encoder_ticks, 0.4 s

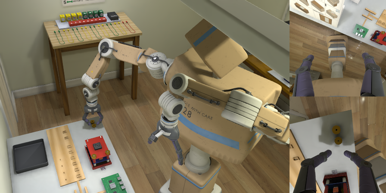R joints 61 89 -120 84 -31 4 -54, 141 -625 875, 0 0 -100, -79 62 0, 32, tips 0 -24 146, 0 24 147. L joints 129 -12 -95 91 -75 37 -74, 283 -21 1233, 0 0 -100, 0 -100 0, 126, tips 0 75 146, 0 -74 147. Torso joints 664. Base. Camera 925 389 2095, -60 -50 -62, -66 75 5
2739,3059,685,3008,1695,2091,1437,32,0,-24,146,0,24,147,3512,1915,963,3084,1199,2473,1207,126,0,75,146,0,-74,147,664,0,0,2048

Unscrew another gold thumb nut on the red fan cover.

2827,3086,824,3187,1465,1981,2036,32,0,-25,146,0,24,146,3512,1915,963,3083,1199,2473,1207,126,0,75,146,0,-74,147,664,0,0,2048
